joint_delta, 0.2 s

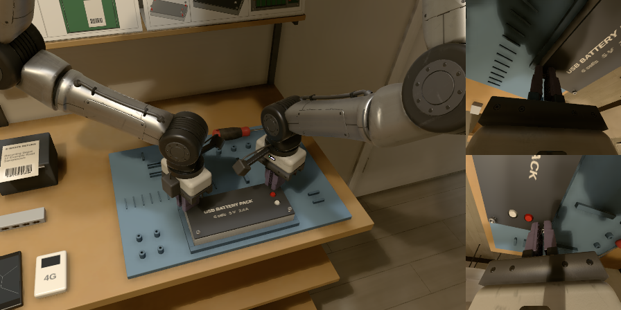R joints -53 -9 -17 104 -23 -56 80, 4 -82 62, 0 0 -100, 89 46 0, 7. L joints 22 26 -126 106 3 -73 -124, 1 117 61, 0 0 -100, -90 -43 0, 8. Torso joints 610. Base. Camera -503 213 688, 67 -25 -69, -31 -95 4

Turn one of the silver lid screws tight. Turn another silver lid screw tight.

R500500500500500500500515 L499499500500500500501515 B500500500
